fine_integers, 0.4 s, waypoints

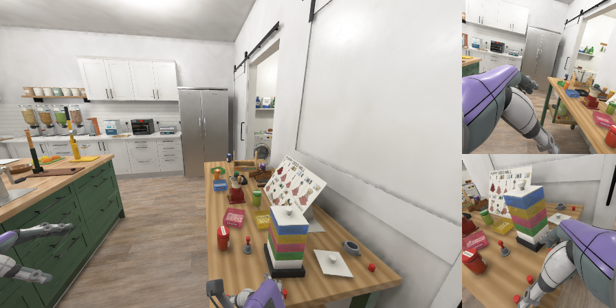R 363 -163 157, 67 5 -74, 8 -100 0, 96, tips 15 -12 123, 21 106 124, 4 106 125, -13 107 122. L 537 260 260, 27 -76 -59, -94 -7 -34, 96, tips 15 12 123, 21 -106 124, 4 -106 125, -13 -107 122. Base. Head -20 17. Camera 130 -32 585, 90 -33 -29, -34 -94 0
36256,-16342,15663,-28995,-1141,-11262,9600,1495,-1202,12307,2112,10564,12425,395,10632,12533,-1254,10667,12163,53729,25983,25957,17024,-18678,11859,9600,1503,1195,12310,2111,-10565,12424,396,-10619,12530,-1255,-10692,12153,0,0,0,-3505,2982

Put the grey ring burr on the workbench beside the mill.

35988,-16299,11516,-29209,-1113,-10537,9600,1492,-1200,12307,2112,10562,12425,393,10631,12533,-1256,10666,12164,53589,25957,25094,16947,-18845,12170,9600,1501,1195,12309,2112,-10563,12425,394,-10616,12531,-1257,-10692,12153,-9,-15,1,-3505,2981
